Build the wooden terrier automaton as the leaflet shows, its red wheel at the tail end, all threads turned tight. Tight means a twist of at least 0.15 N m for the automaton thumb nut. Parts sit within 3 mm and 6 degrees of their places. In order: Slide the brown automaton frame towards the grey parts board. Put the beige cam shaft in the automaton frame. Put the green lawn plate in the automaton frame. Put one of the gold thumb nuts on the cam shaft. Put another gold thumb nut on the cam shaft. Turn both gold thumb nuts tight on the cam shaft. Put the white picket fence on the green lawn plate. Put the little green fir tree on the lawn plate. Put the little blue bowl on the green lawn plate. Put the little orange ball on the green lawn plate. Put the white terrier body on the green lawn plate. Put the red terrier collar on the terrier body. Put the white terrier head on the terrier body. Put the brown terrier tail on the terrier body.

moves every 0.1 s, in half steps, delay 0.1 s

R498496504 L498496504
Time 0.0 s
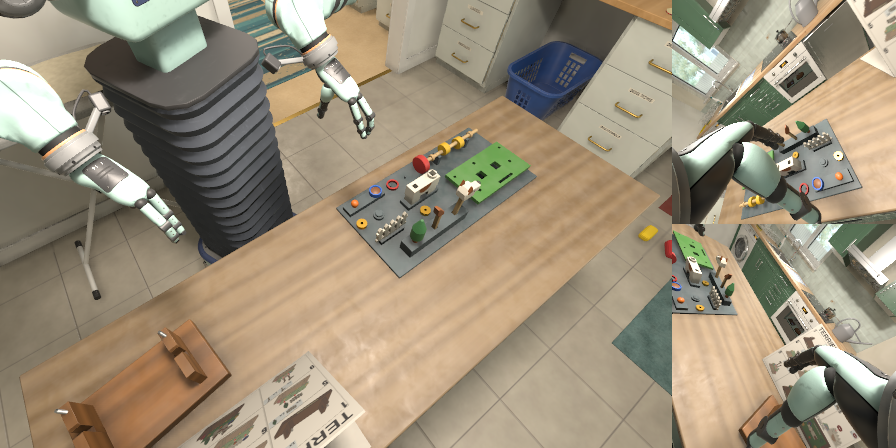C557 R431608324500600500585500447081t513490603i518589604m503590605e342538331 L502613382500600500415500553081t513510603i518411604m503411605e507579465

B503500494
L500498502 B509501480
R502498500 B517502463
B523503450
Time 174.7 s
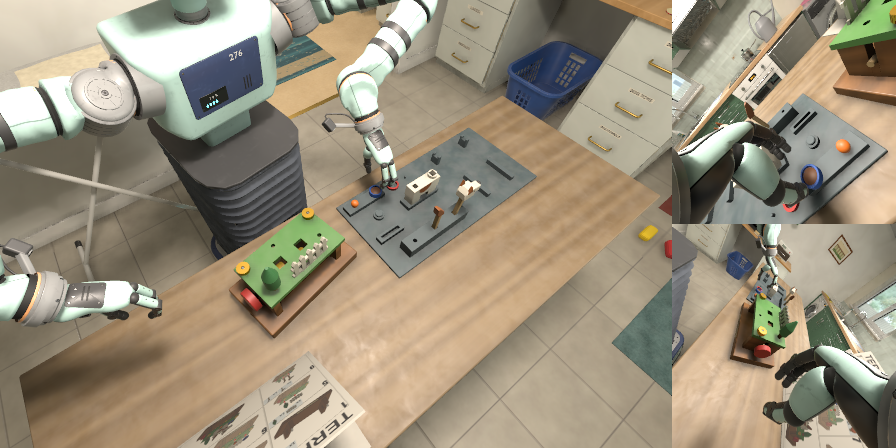C557 R423629295500600500598500520030t512518604i520560605m505560605e343581332 L523657386500600500437500578042t513488604i520433605m505433605e547579458

L498498502
hold
L500502504
L500516502e501506490
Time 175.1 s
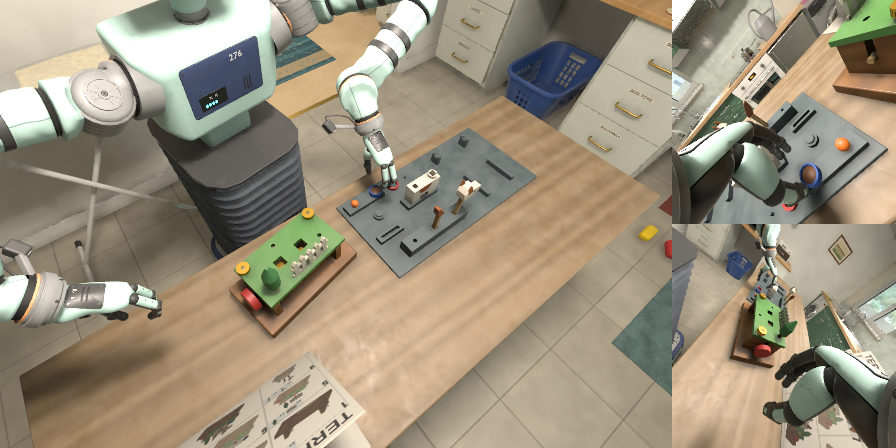C557 R423629295500600500598500520030t512518604i520560605m505560605e343580332 L522658386500600500437500578042t513488604i520433605m505433605e547580458

L498532502498500498500
L498536502
L500534502
L500526502
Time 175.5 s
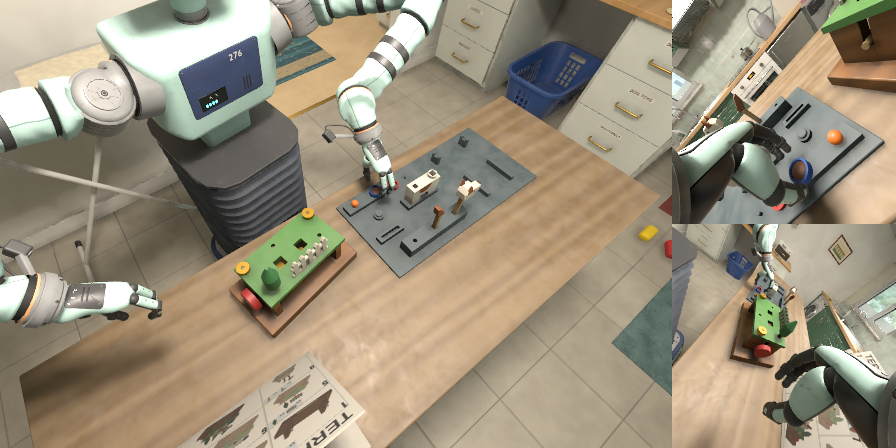C557 R423629295500600500598500520030t512518604i520560605m505560605e343580332 L522666386501600500437501578042t513488604i520433605m505433605e548585455

L498518504
L498510504
hold
hold
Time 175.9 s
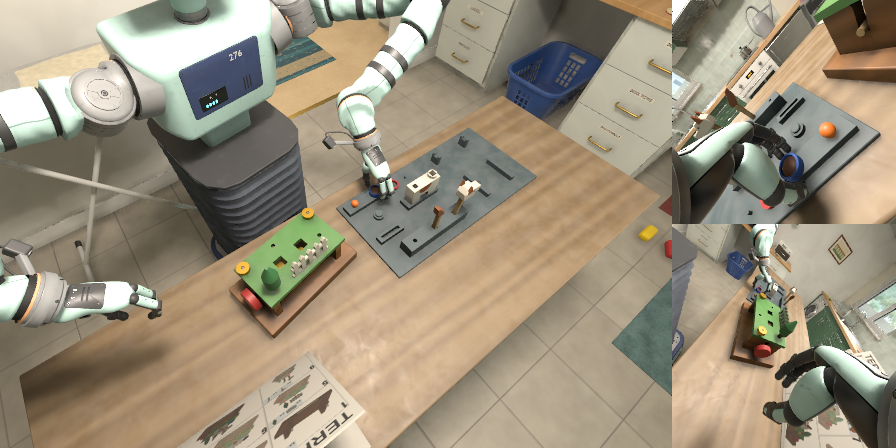C557 R423629295500600500598500520030t512518604i520560605m505560605e343580332 L522669386501600500437501578042t513488604i520433605m505433605e549587454

hold
Lt500494500i500505500m500505500
Lm500510500
Li500505500m500505500
Lt500496500i500505500m500505500
Lt500497500i500505500m500501500
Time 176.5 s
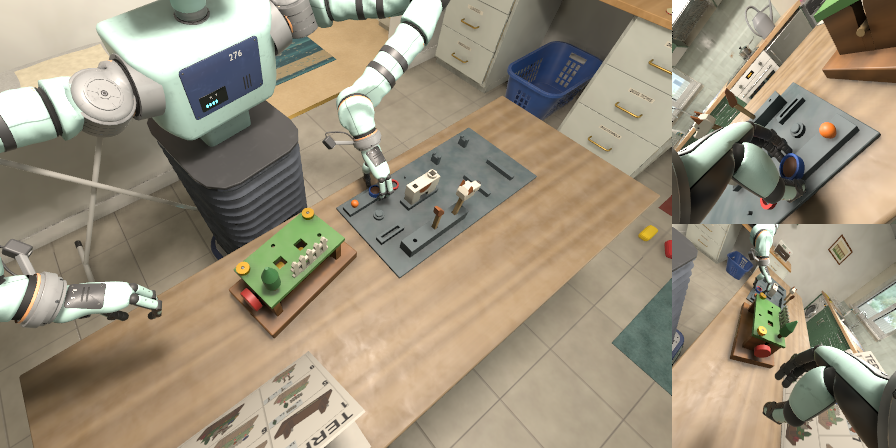C557 R423629295500600500598500520030t512518604i520560605m505560605e343580332 L522669386501600500437501578031t513483604i520438605m505440605e549587454

Lt500497500m500501500
Lt500495499i499504499m500503499
Lt502479494i498511497m500511496
Lt504467486i498517494m499517492
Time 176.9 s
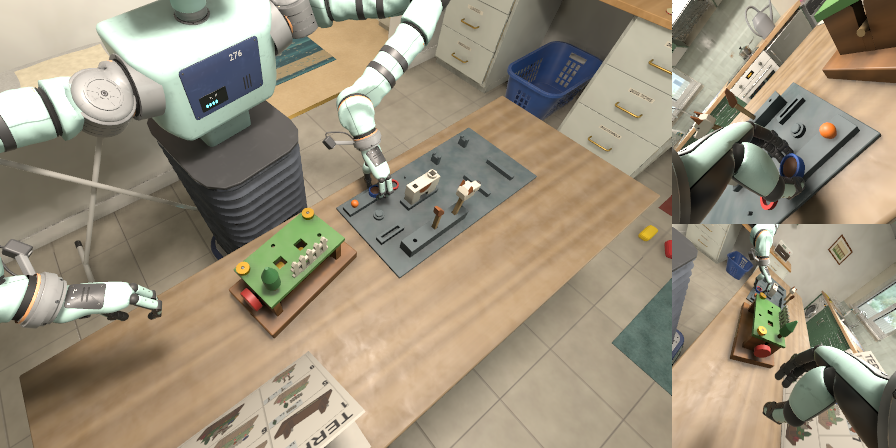C557 R423629295500600500598500520030t512518604i520560605m505560605e343580332 L522669386501600500437501578026t513480604i520441605m505441605e549587454

Li498517494m499516493
Lt503470488i498517495m499516494
Lt502473490i498515496m500515495
L500486502t502477492i498513497m501513496
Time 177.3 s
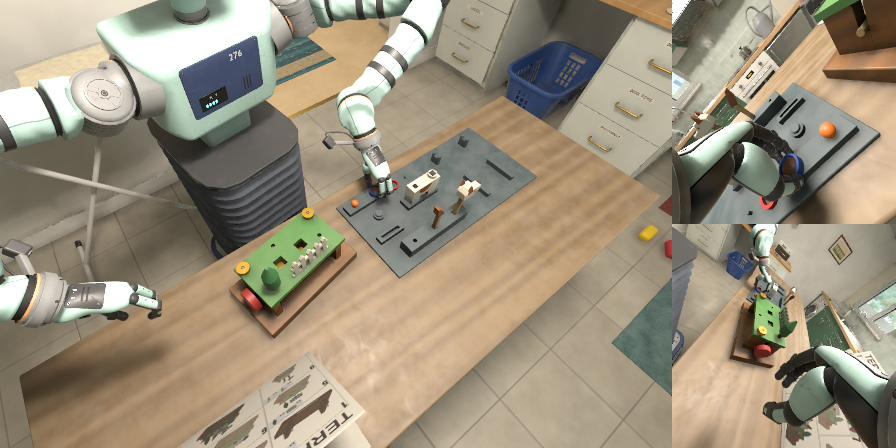C557 R423629295500600500598500520030t512518604i520560605m505560605e343580332 L522669386501600500437501578024t513478604i520442605m504442605e549587454

L500468502500498500500t501482495i498510498m501510497
L493448493500490500500t501487497i499507498m500507498
Re502506496 L480430478500480500500t500491498i499506498m500506498e478448462
L464426457500474500500t500493499i499504499m500504499e463440431
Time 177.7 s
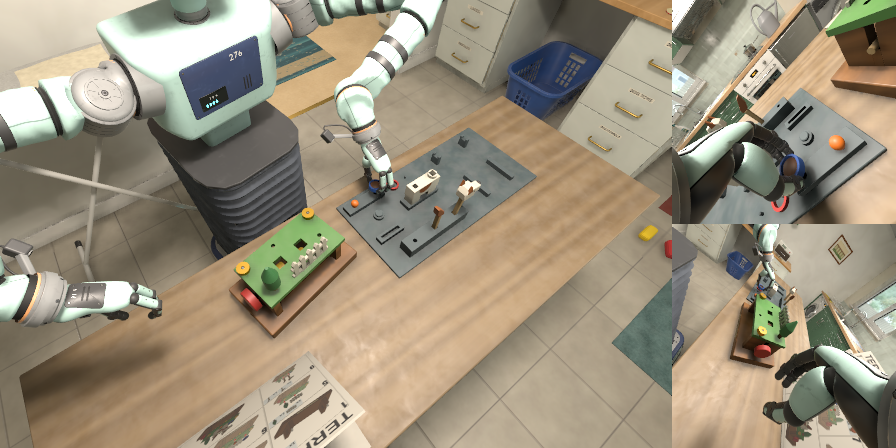C557 R423629296500600500598500520030t512518604i520560605m505560605e343581332 L520658383501600499431501572025t513480604i520442605m505442605e546579452

L452436438500470500500t500495499i499502500m500503499e451446408
L443446429500470498500e436452396
L438454424500470498500t501491498i500504499m500504499
L436462422500470500500t501490498i500505499
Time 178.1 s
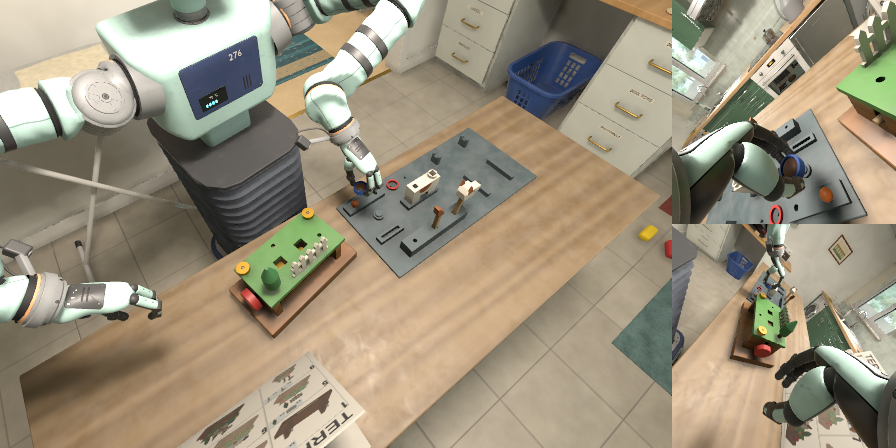C557 R423629295500600500598500520030t512518604i520560605m505560605e343581332 L509646367501600500416501554026t513481604i520442606m505442605e533568430

L436466424500470500500t501489497m500505498
L438470424498470498500t501488497i499506499m500506498
L438476422498470498500
L447494435498474500500t501488497
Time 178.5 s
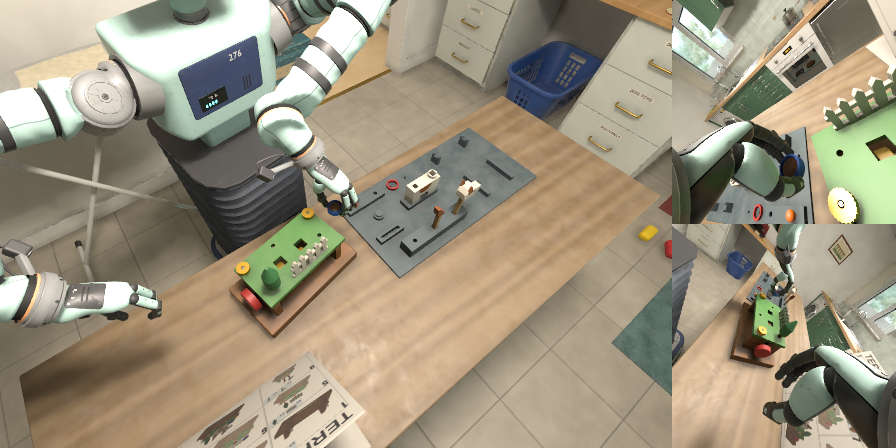C557 R423629295500600500598500520030t512518604i520560605m505560605e343581332 L494640349502600501405502533025t513480604i521442606m505442605e511564411

L466520459498482500500i499506498m500507498
L486526483498490498500
L498512498
Lt501487497
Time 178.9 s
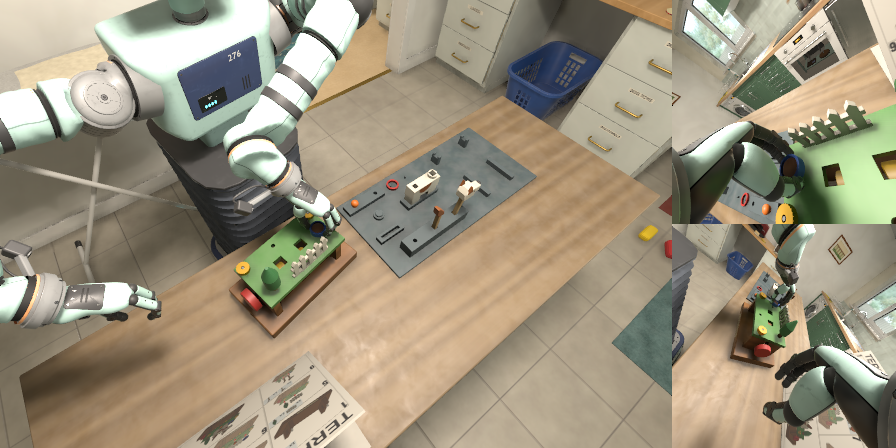C557 R423629295500600500598500520030t512518604i520560605m505560605e343581332 L490644343503600501403503523025t513480604i520442605m505442605e503568404

Lt501485496i499507498
Lt501484496m500508497
L500498502500500502500
L502500500500500504500i498508498
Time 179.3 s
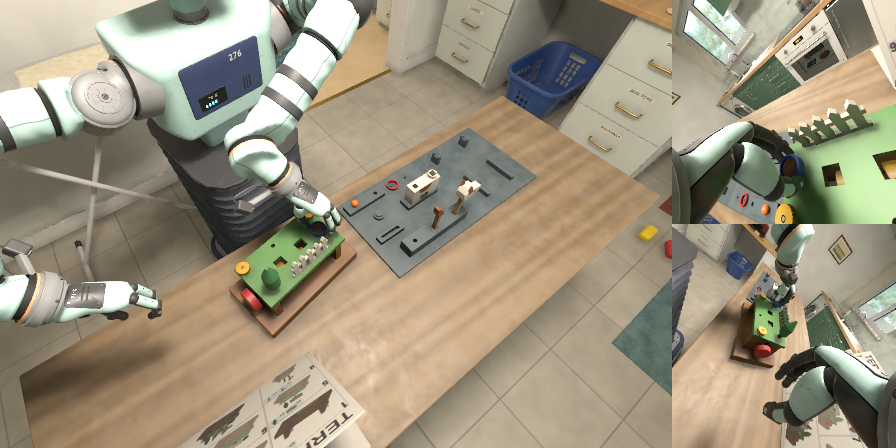C557 R423629295500600500598500520030t512518604i520560605m505560605e343581332 L490645343502600500403502524025t513480604i521443605m505442605e503568404

L504502500t502484496
L504502502
L500504504
L500504504
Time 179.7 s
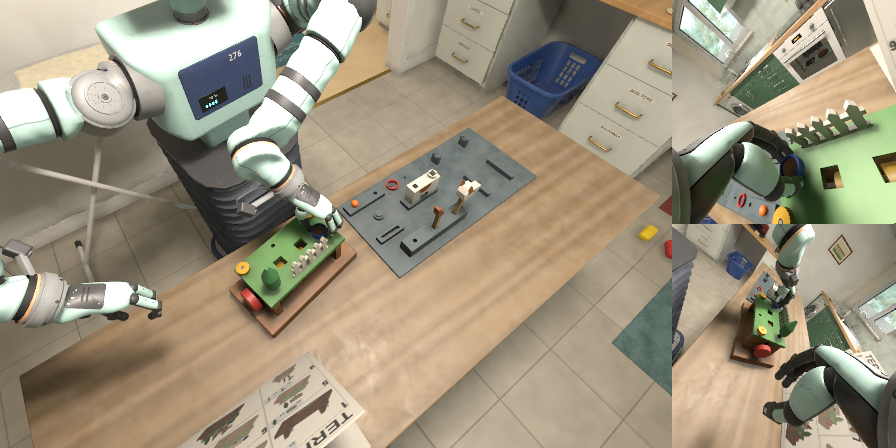C557 R423629295500600500598500520030t512518604i520560605m505560605e343581332 L490646342501600500403501524025t513480604i520443605m505442605e504569404

L500502502
hold
hold
hold
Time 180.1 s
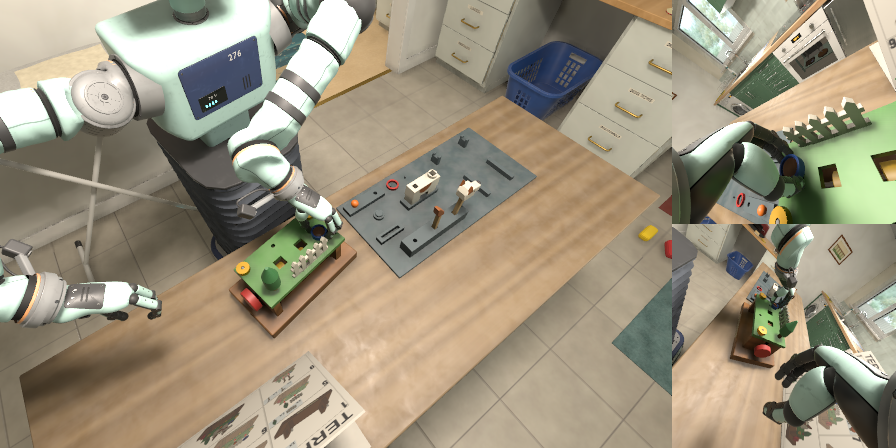C557 R423629295500600500598500520030t512518604i520560605m505560605e343581332 L490646342501600500403501524025t513480604i520443605m505442605e504570404

L500502504
L500508504
hold
L500498502500500502500
hold
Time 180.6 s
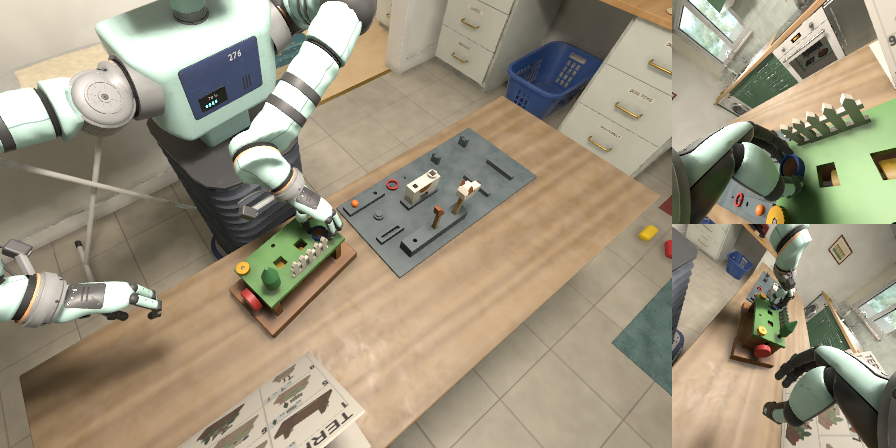C557 R423629295500600500598500520030t512518604i520560605m505560605e343581332 L490648342501600500403501524025t513480604i520443605m505442605e504571404

hold
Lt500492498i500504499m500504499
Lt500499500i500500501m500501500
Lt500501500i500499500m500499500
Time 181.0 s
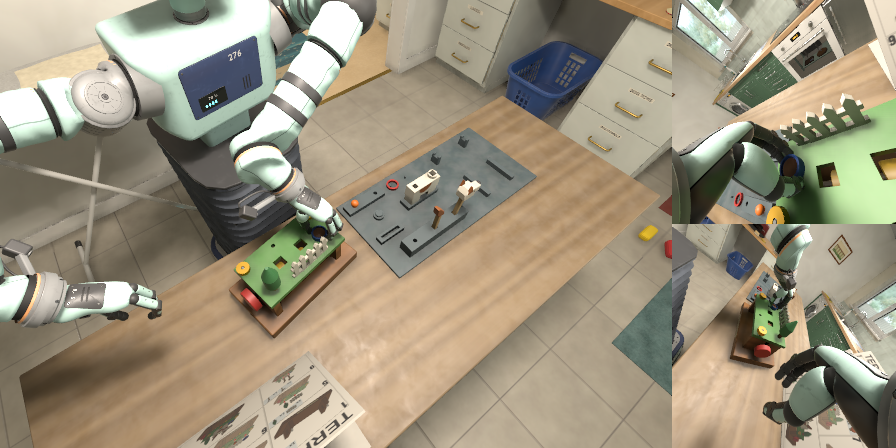C557 R423629295500600500598500520030t512518604i520560605m505560605e343581332 L490648342500600501403500524026t513481604i520442605m505442605e504571404

Lt500501500i500498500m500498500
Lt500502500i500497500m500498500
L500496504t500502500i500497500m500497500
L500478504t500505500i499494500m500494500
L501460506500502500500t500504500m500495500
